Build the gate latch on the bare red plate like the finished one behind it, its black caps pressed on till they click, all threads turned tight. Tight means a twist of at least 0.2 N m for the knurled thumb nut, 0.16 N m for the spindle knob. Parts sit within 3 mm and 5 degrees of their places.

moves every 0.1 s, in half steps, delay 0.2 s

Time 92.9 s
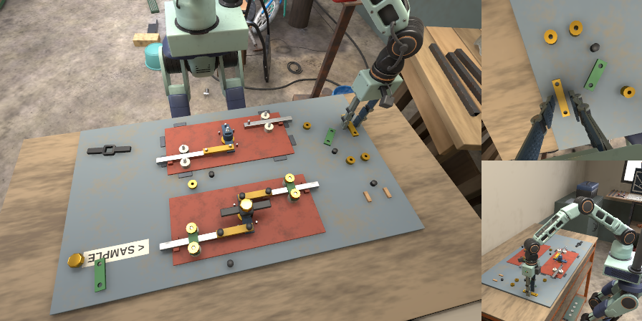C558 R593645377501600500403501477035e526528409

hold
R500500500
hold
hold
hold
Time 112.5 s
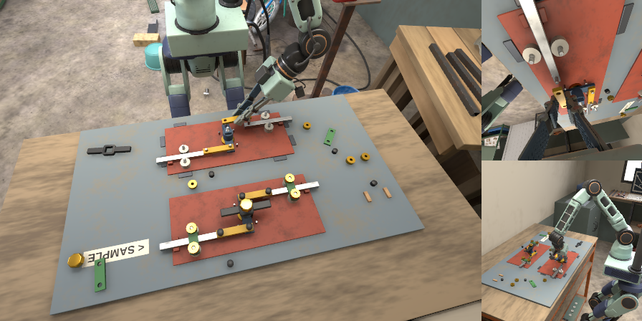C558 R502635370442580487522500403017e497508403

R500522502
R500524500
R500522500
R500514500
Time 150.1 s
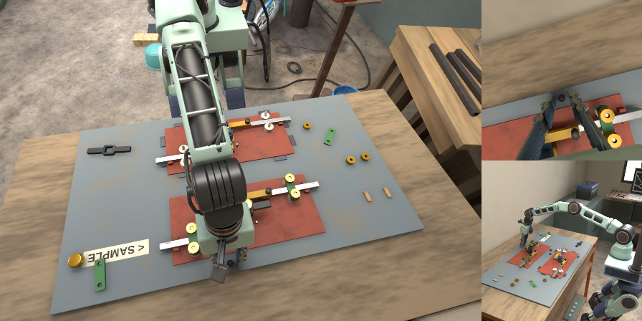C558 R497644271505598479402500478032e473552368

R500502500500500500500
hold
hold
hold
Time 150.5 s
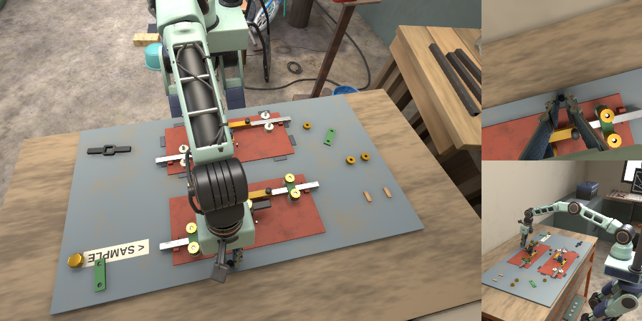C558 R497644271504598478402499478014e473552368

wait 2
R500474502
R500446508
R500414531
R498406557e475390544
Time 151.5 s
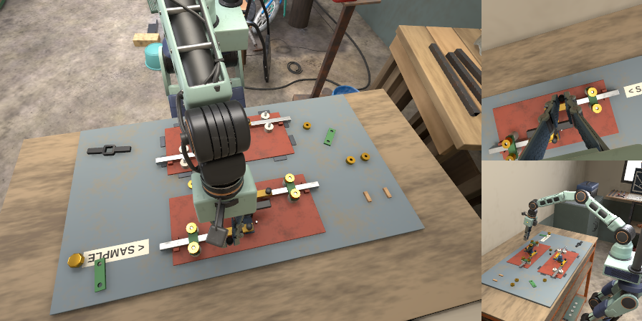C558 R496622285504597477402499478014e467521382

R497500634
R496510636
R497520632
R497530630
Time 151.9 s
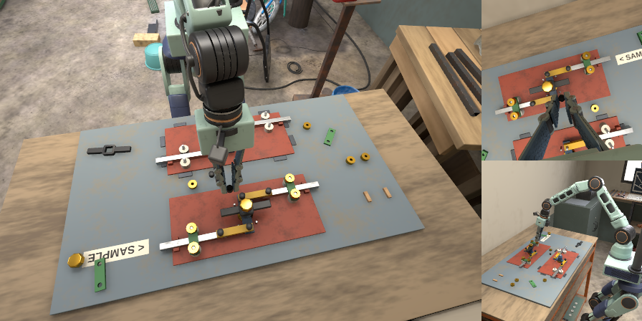C558 R496619314504597477402499478014e466502401

R497540624
R498544610
R499544575
R498538540
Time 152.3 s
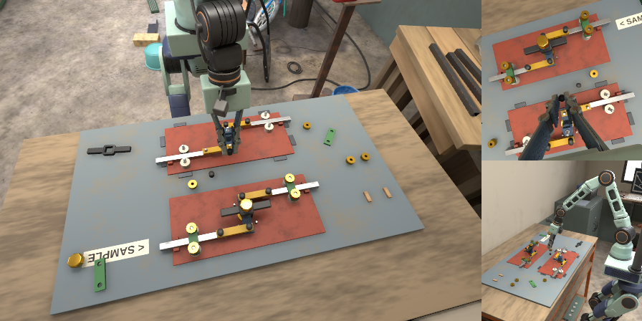C558 R495626341505597477402499478014e468494413

R499522516
R501508504
hold
hold
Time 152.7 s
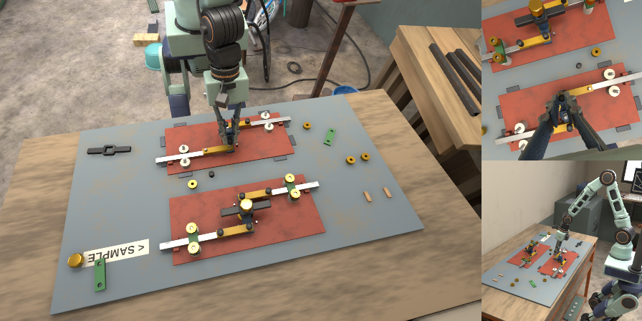C558 R495633349504598478402500478014e469495413

hold
hold
R498504498
R499508496
R500510498
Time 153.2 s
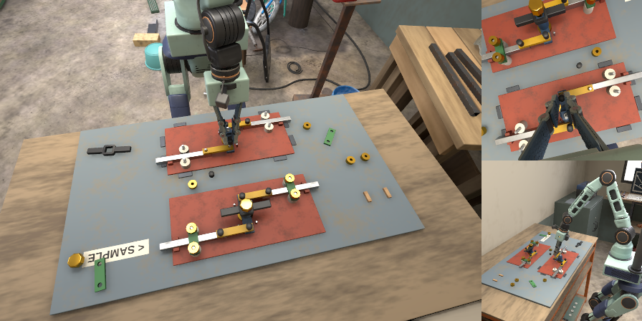C558 R495633349504598479403500478014e469495413

R500512500
R500512500
R500512500
R502508500
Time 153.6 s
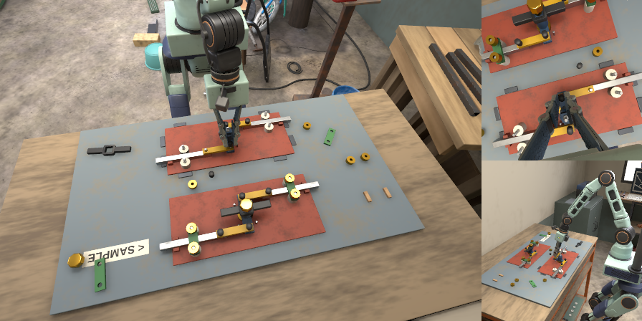C558 R495635349504598479403500478014e470496411

hold
hold
R500502500500500500510
R500502500500500500507
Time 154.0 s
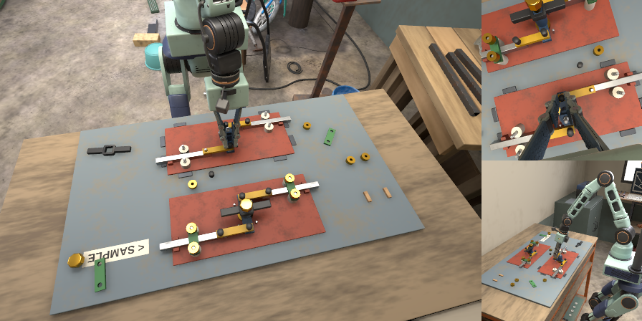C558 R495636349504598478402499478014e470496410

hold
hold
R500496500
R500486498502500500500
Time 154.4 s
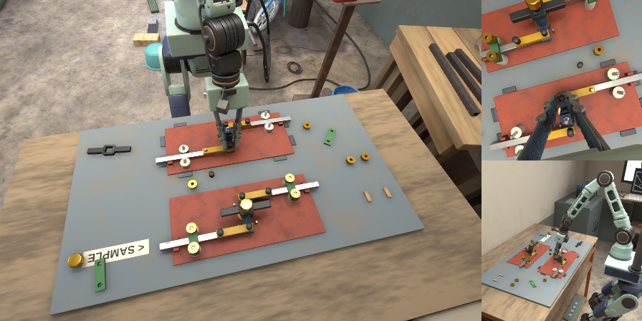C558 R495637349504598478402499478021e470497410

R500476498508500502500
R501486496525500505500e473516472
R501500494538500506479e475536442
R501506494530500504500
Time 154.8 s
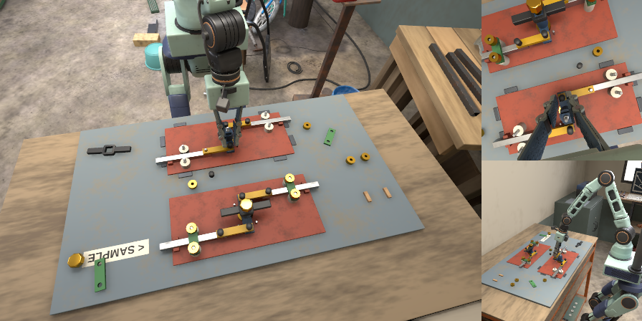C558 R495633349502599486403499478021e468497409

hold
hold
R500500502
R500506500
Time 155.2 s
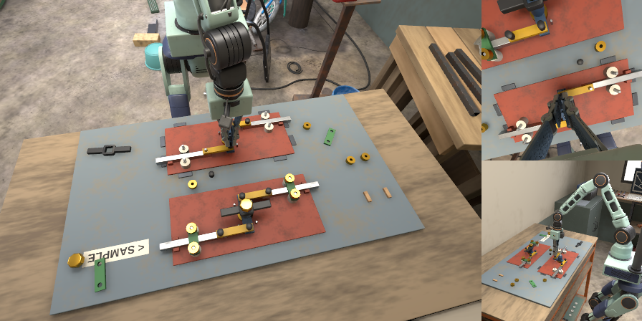C558 R495634348500600500403500478000e466501402

R500510500
R500514500
R500516500
R500520500
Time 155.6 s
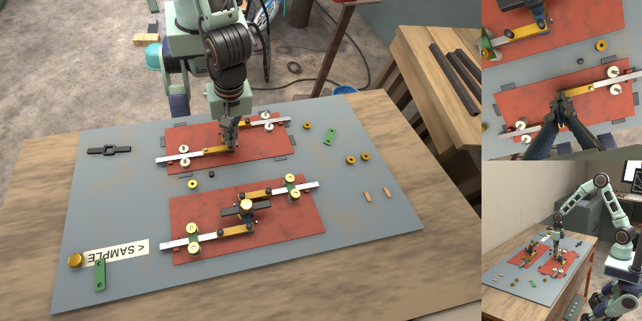C558 R495635348500600499403500478000e466502402

R500526500
R500530500
R500532500
hold
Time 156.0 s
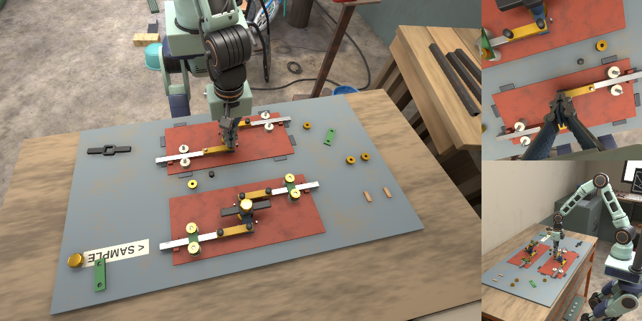C558 R495636348500600499403500478000e467502401

R500532500
hold
hold
R500508500
R497486493502500500515
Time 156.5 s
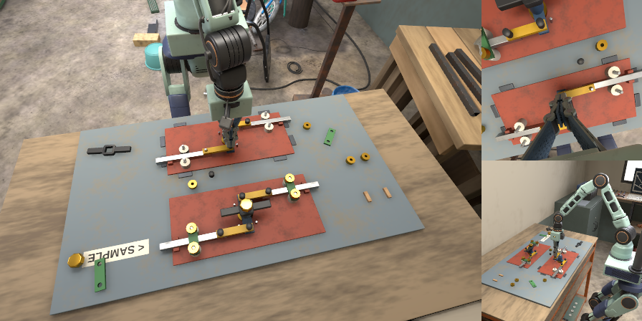C558 R495636348500600499403500478000e467502401

R480468467
R463462441498500500533
R451484422
R449508420
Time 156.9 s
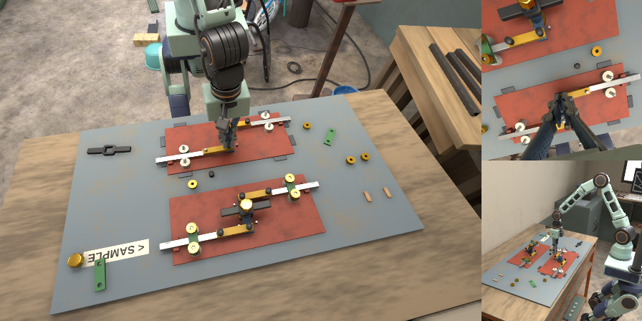C558 R490630339500600499403500478023e464502402

R462522439
R475524462
R492516482
hold
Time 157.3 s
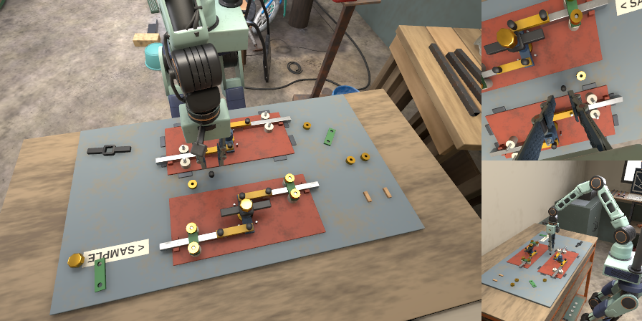C558 R483634328500600500403500478033e460509393

hold
R500500502
hold
hold
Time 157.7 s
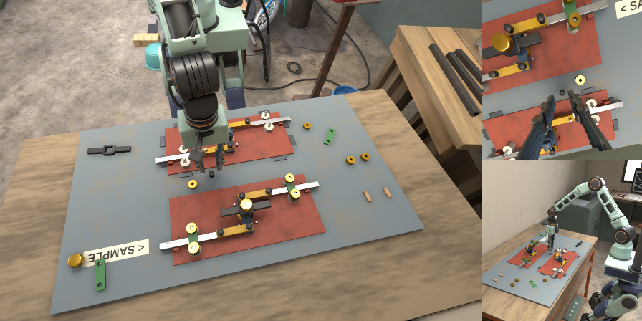C558 R482634328500600499403500478033e460509393

R500526500
R498550502
R498552502502500500500
R500534500
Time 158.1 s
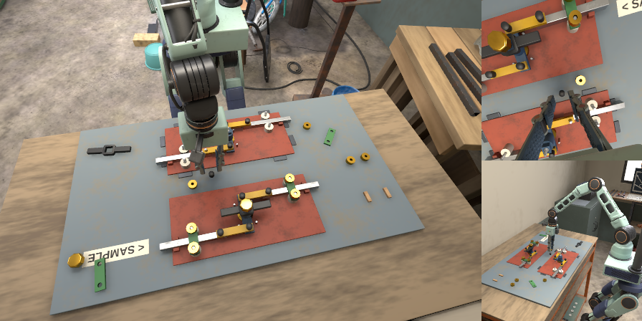C558 R482640328500600499402500478033e461511391

R500516498
R500506500
hold
R500502502500500500474
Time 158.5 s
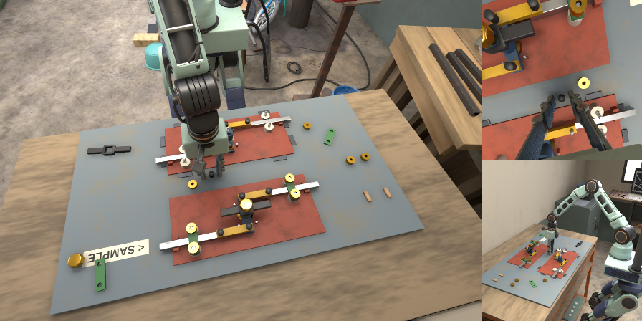C558 R482644328500600499402500478033e461514388

hold
hold
hold
hold
hold
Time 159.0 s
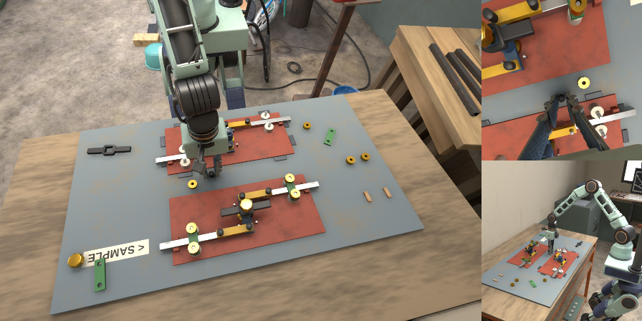C558 R482645328500600499402500478015e461514388

hold
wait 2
R500482502
R498464510
R492446529
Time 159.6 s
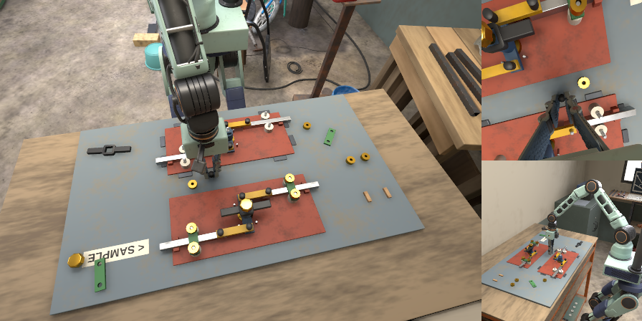C558 R482644328500600500402500478014e461513389

R485442550
R482452566e485450562
R482470568e487460554
R488498547e492480527
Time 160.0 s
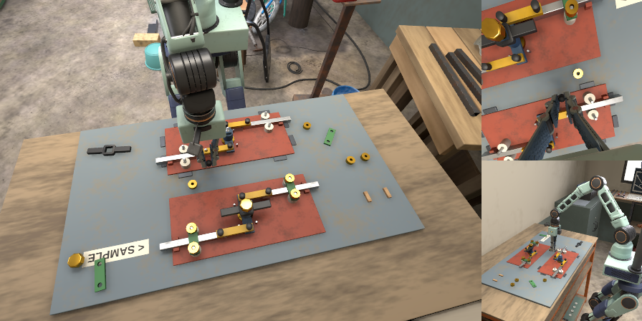C558 R480633336500600499403500478014e459503400

R496516522
R499516506
R498508502
hold
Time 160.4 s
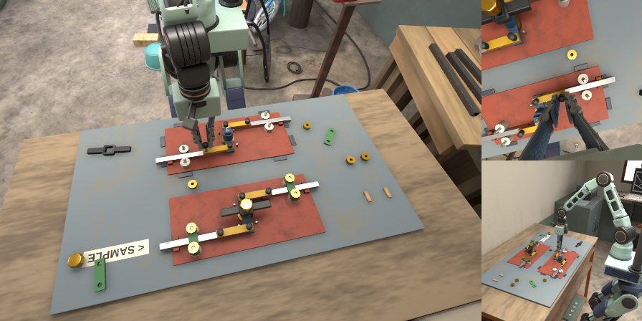C558 R478633344500600499402500478014e458501403

hold
hold
R500502500
R500508500
R500512500
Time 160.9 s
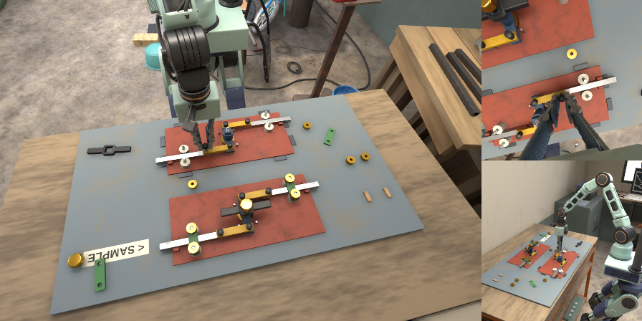C558 R477633344500600499402500478014e458501403

R500512500
R500512500
R502512500
R502508500
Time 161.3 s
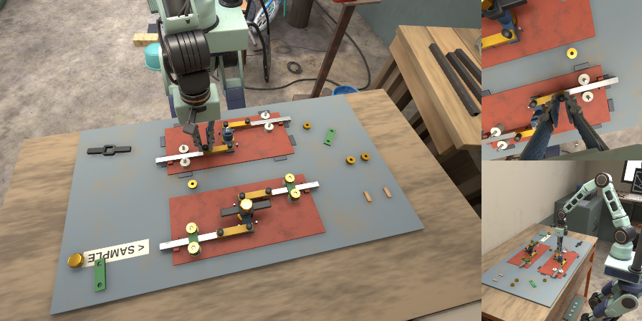C558 R477636344500600499402500478014e458502401

hold
hold
hold
R500500500500500500510
R500500500500500500507
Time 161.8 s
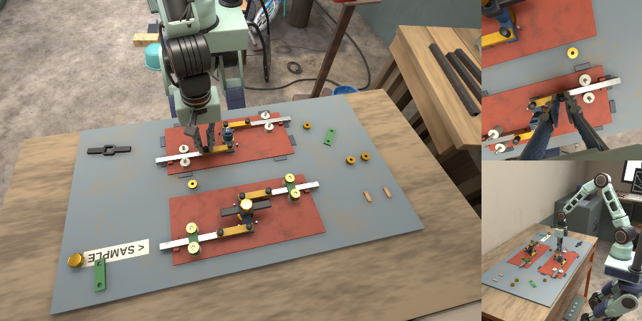C558 R478637344500600499402500478014e458502401

hold
hold
hold
R500492500
R500484500
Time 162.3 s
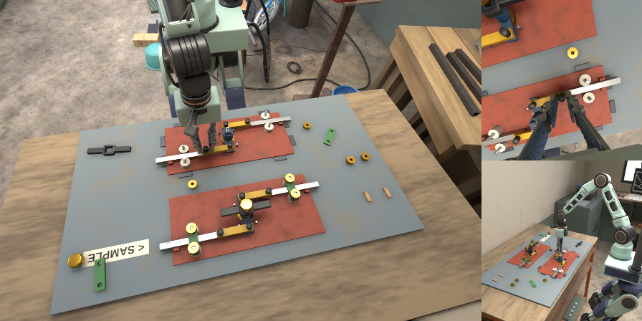C558 R478637344500600499403500478022e458502401

R500484500
R500490498
R500494498
hold
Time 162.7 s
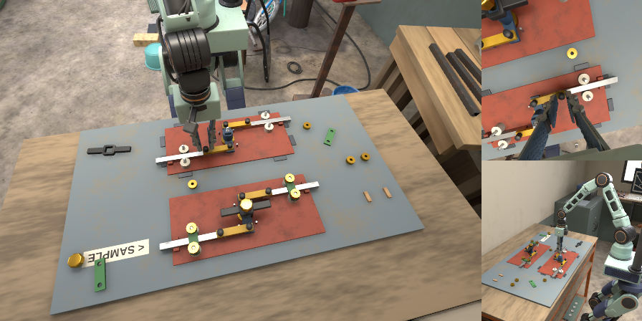C558 R478634344500600499403500478022e458501403

hold
R500502500498502500479
hold
R500500500500500500500
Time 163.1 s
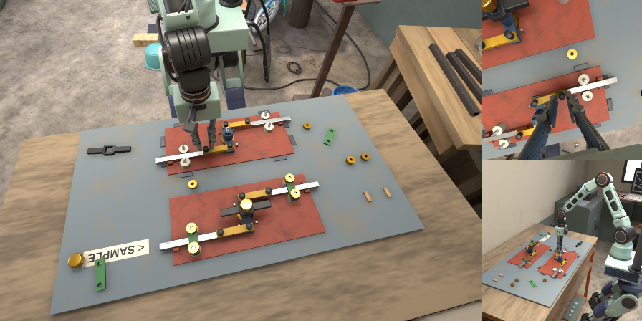C558 R478634344500600499402500478019e458501403

hold
hold
R500506500
R500510500
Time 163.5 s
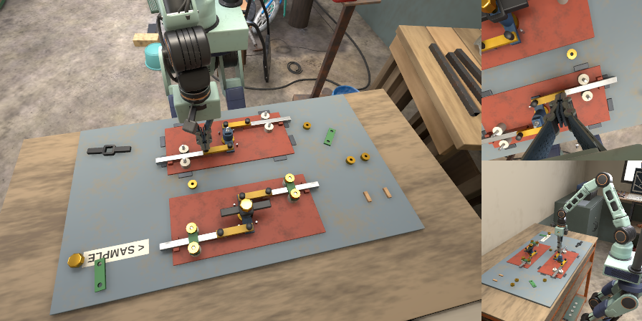C558 R478634344500600499402500478000e458501403

R500514500
R500516502
R500520502
R500526502
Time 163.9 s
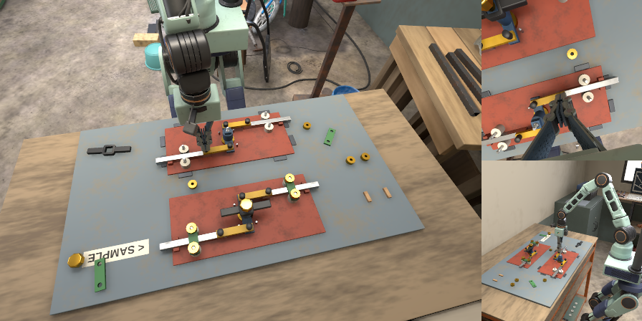C558 R478635344500600498402500478000e458502402

R500530502
R500534502
hold
hold
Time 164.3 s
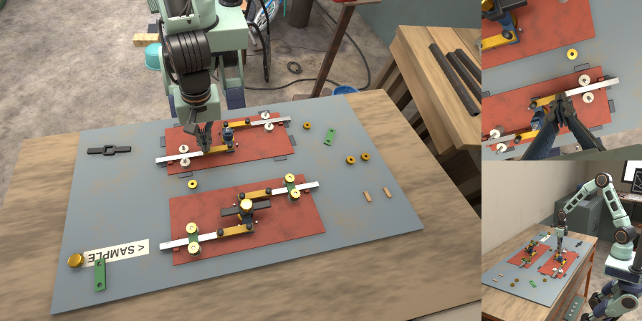C558 R478636344500600498402499478000e459502401

R500510502
R497488495502500500510
R478464469496498499500
R456448436490498498500
R439458410489498496500
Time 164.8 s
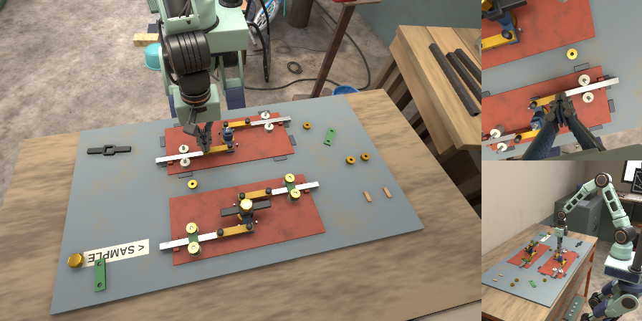C558 R477634343500600499402499478001e457501403

R430476395489496496509
R426488393486496497500
R427492391484496497513
R425496388484496497500
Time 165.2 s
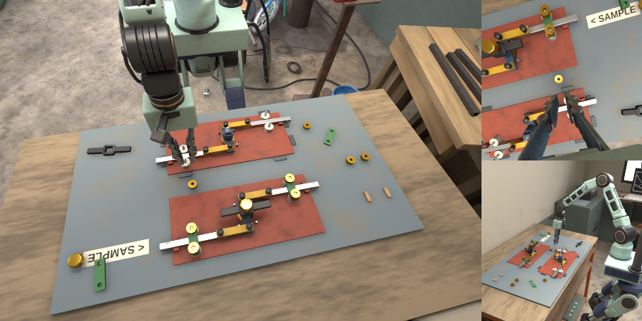C558 R463626323503599490403500476025e449505399

R427500391484496497508
R427504389484496497500
R429506391484496497500
R427510389484496497500e456582454
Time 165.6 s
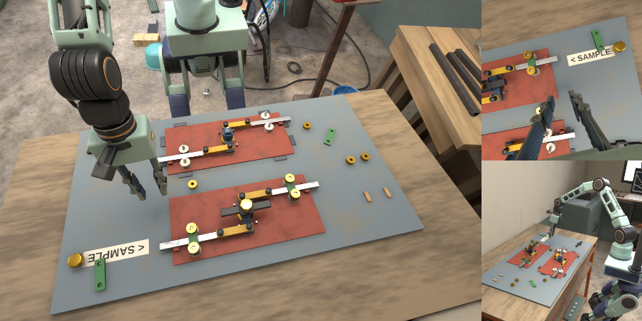C558 R447625300506598480404500473039e440517389

R429514391484496497500e461594453
R430522394484498497500e471606451
R438528403486498497500
R459532432488498500500
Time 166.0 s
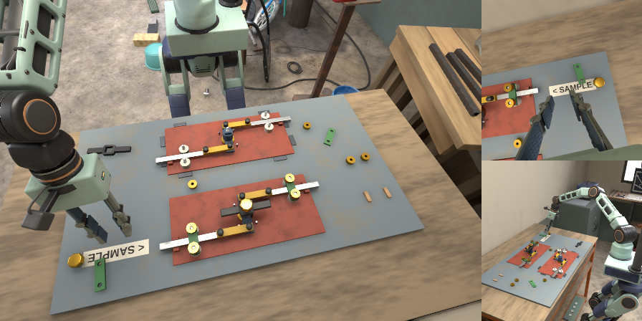C558 R431627276509595471405500470039e432538379

R479532463
R493516482
hold
R502500498498500500500
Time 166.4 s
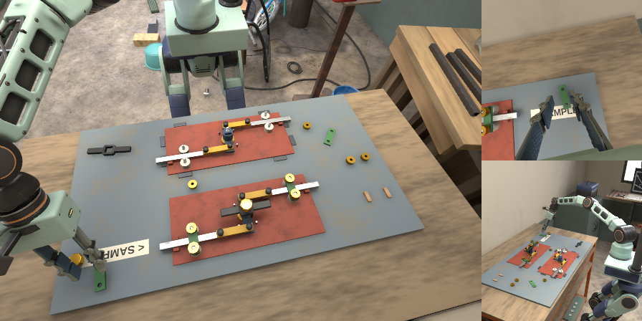C558 R423634264511593466405499469039e432554373

hold
hold
hold
hold
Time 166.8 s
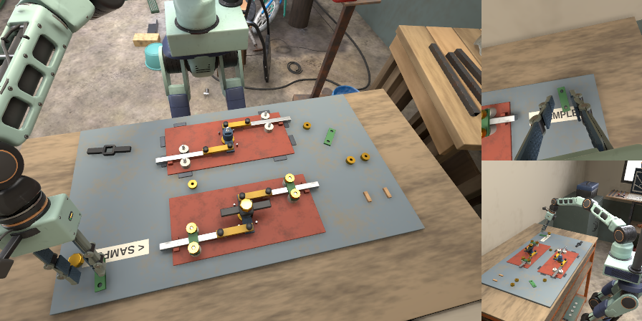C558 R423634264511593465405499469039e432553373

hold
hold
R502502500
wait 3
R500524502
R498548502
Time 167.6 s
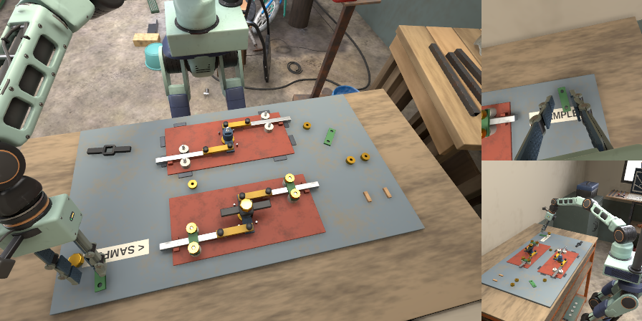C558 R423634264511593465405499469039e432553373

R498552502
R498532500
R500516500
R500506500
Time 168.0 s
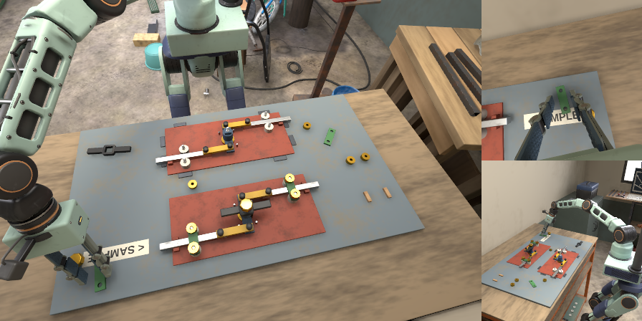C558 R423643264511593465405499469039e431557372

hold
hold
hold
R500500500500498500471
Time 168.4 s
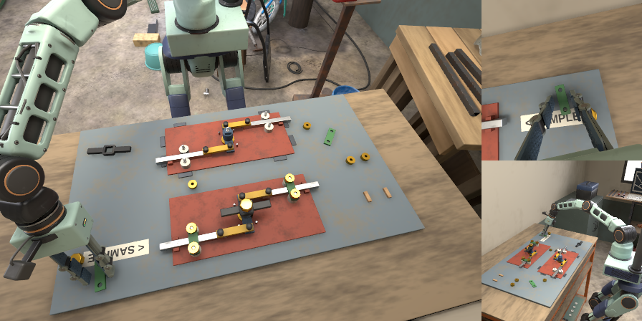C558 R423644264511593465405499469039e431557372

hold
hold
hold
hold
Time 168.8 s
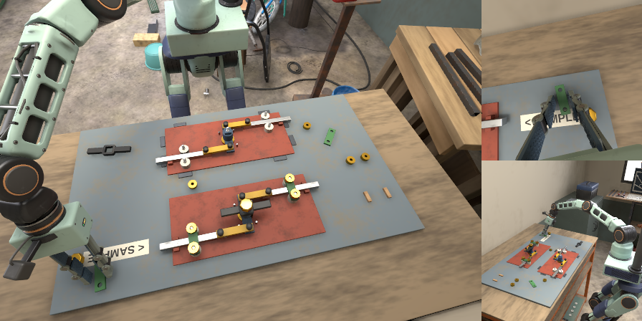C558 R423644264511593465405499468022e431558372

hold
hold
hold
R504480509
R512460523500502500500
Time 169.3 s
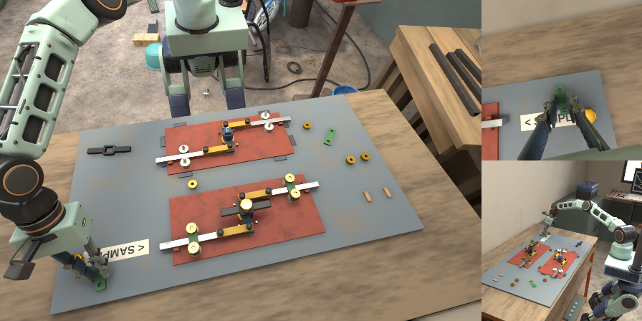C558 R423644264511593465405499468021e431558372

R523450548
R534460570502502500500
R545466589502504500500
R552470605
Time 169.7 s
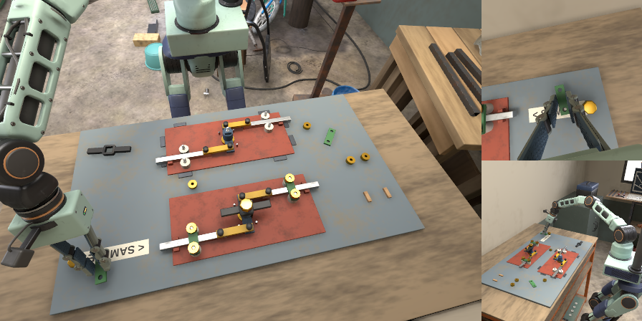C558 R427636271510593465405499469021e429538380

R556476616502504498500
R557482620502504498500
R559488619502504498500
R559490617
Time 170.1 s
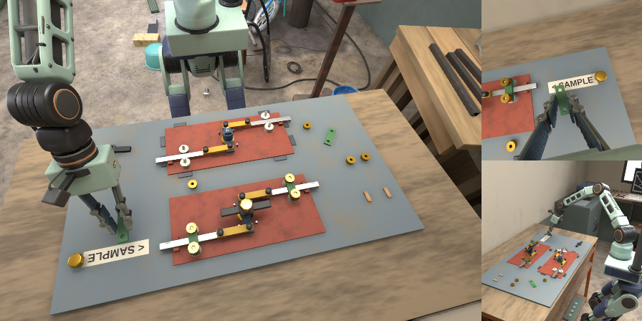C558 R438630294509593463404498473021e434515395

R559492619504504499500
R561498619504504499500
R560504615
R557510610502502498500
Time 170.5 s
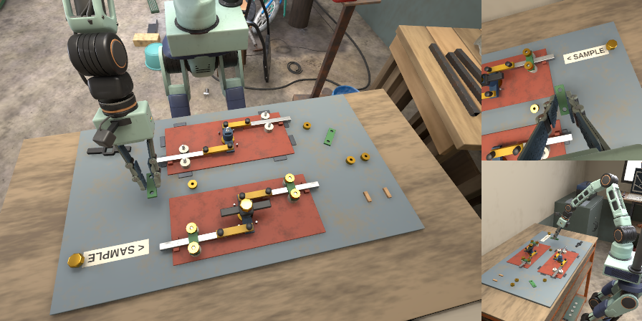C558 R450628319508593463403499476021e443500409

R543518587502504498500
R528526553
R513524525
R504512509
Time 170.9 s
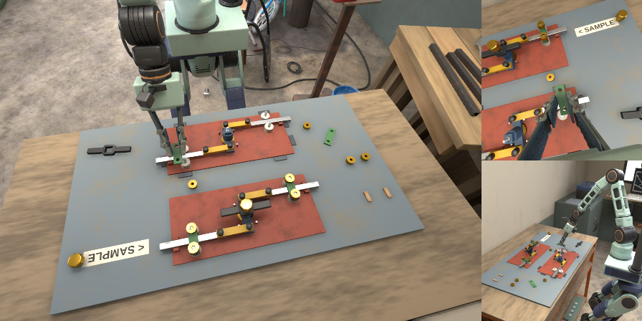C558 R461630340507593463402499478021e450494416

hold
hold
hold
hold
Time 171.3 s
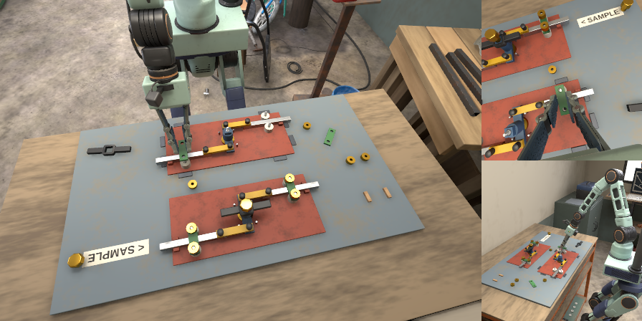C558 R462633342508593464403500478021e450495415

R500504500
R500510500
R500516500
R500520502
R498522500
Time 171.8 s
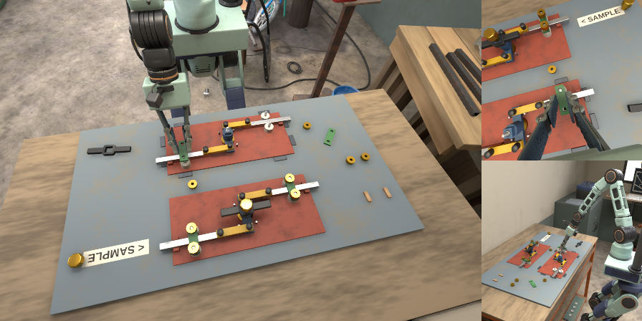C558 R462634341508593464403500478021e450496413

R500520500
R500512500
hold
hold
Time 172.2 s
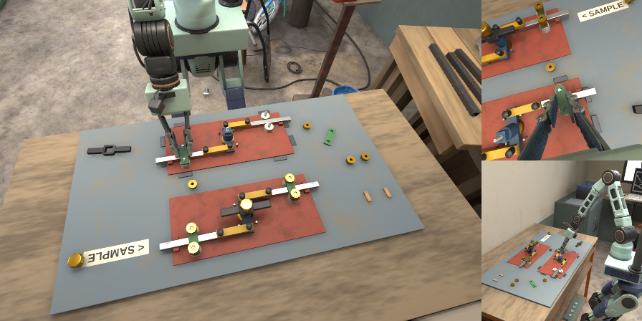C558 R462639342508593464403500478021e450497410

R500500500500500500510
R500500500500500500508
hold
hold
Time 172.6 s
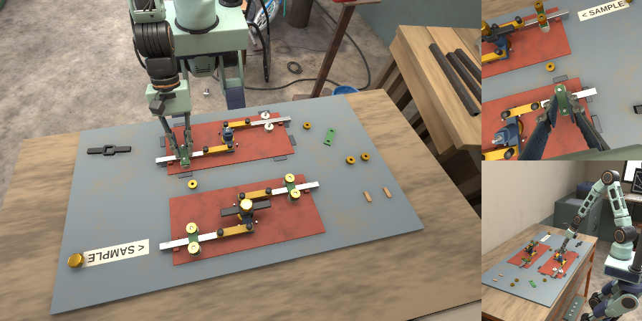C558 R462639342508593464402500478024e450497410

hold
hold
R502476500
R510452502502502500500
R543444509504508501500
